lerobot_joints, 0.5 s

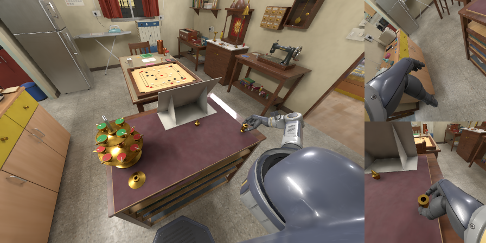R joints 82 56 -34 37 79 -82 -33, 411 -617 871, 21 58 -79, 94 -34 0, 15, tips 15 25 124, 15 66 126, 7 45 65, -10 41 58, -21 41 52. L joints 88 60 -52 83 63 -83 -18, 430 555 984, 0 0 -100, -100 -9 0, 96, tips 15 12 123, 21 -106 124, 4 -106 125, -13 -107 122, -28 -104 102. Torso joints 581. Base. Head -25 45. Camera 106 -35 1445, 64 -30 -71, -42 -91 0
{"right_j1.pos": 81.5, "right_j2.pos": 56.0, "right_j3.pos": -34.5, "right_j4.pos": 36.8, "right_j5.pos": 79.0, "right_j6.pos": -81.6, "right_j7.pos": -33.3, "right_grip.pos": 16, "right_thumb_x.pos": 15.4, "right_thumb_y.pos": 25.2, "right_thumb_z.pos": 124.2, "right_index_x.pos": 15.0, "right_index_y.pos": 66.4, "right_index_z.pos": 125.5, "right_middle_x.pos": 6.8, "right_middle_y.pos": 44.7, "right_middle_z.pos": 64.7, "right_ring_x.pos": -10.0, "right_ring_y.pos": 41.3, "right_ring_z.pos": 57.7, "right_little_x.pos": -21.3, "right_little_y.pos": 41.0, "right_little_z.pos": 52.3, "left_j1.pos": 88.2, "left_j2.pos": 59.8, "left_j3.pos": -52.3, "left_j4.pos": 83.4, "left_j5.pos": 63.0, "left_j6.pos": -82.7, "left_j7.pos": -18.1, "left_grip.pos": 100, "left_thumb_x.pos": 15.1, "left_thumb_y.pos": 12.0, "left_thumb_z.pos": 123.1, "left_index_x.pos": 21.1, "left_index_y.pos": -105.7, "left_index_z.pos": 124.2, "left_middle_x.pos": 4.0, "left_middle_y.pos": -106.2, "left_middle_z.pos": 125.3, "left_ring_x.pos": -12.5, "left_ring_y.pos": -106.9, "left_ring_z.pos": 121.5, "left_little_x.pos": -28.1, "left_little_y.pos": -104.4, "left_little_z.pos": 102.2, "t1.pos": 580.8, "forward.pos": 0.0, "left.pos": 0.0, "turn_left.pos": 0.0, "pan.pos": -24.9, "tilt.pos": 44.9}

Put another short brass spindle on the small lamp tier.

{"right_j1.pos": 85.6, "right_j2.pos": 50.5, "right_j3.pos": -37.1, "right_j4.pos": 63.4, "right_j5.pos": 76.7, "right_j6.pos": -86.4, "right_j7.pos": -14.4, "right_grip.pos": 0, "right_thumb_x.pos": 15.8, "right_thumb_y.pos": 35.7, "right_thumb_z.pos": 122.2, "right_index_x.pos": 16.5, "right_index_y.pos": 55.9, "right_index_z.pos": 122.5, "right_middle_x.pos": 6.8, "right_middle_y.pos": 44.7, "right_middle_z.pos": 63.7, "right_ring_x.pos": -10.6, "right_ring_y.pos": 41.9, "right_ring_z.pos": 57.1, "right_little_x.pos": -21.5, "right_little_y.pos": 41.1, "right_little_z.pos": 51.2, "left_j1.pos": 88.2, "left_j2.pos": 59.7, "left_j3.pos": -52.3, "left_j4.pos": 83.4, "left_j5.pos": 63.0, "left_j6.pos": -82.6, "left_j7.pos": -18.2, "left_grip.pos": 100, "left_thumb_x.pos": 15.1, "left_thumb_y.pos": 12.0, "left_thumb_z.pos": 123.1, "left_index_x.pos": 21.1, "left_index_y.pos": -105.7, "left_index_z.pos": 124.2, "left_middle_x.pos": 4.0, "left_middle_y.pos": -106.2, "left_middle_z.pos": 125.3, "left_ring_x.pos": -12.5, "left_ring_y.pos": -106.9, "left_ring_z.pos": 121.5, "left_little_x.pos": -28.1, "left_little_y.pos": -104.4, "left_little_z.pos": 102.2, "t1.pos": 581.8, "forward.pos": 0.0, "left.pos": 0.1, "turn_left.pos": 0.0, "pan.pos": -24.9, "tilt.pos": 44.9}
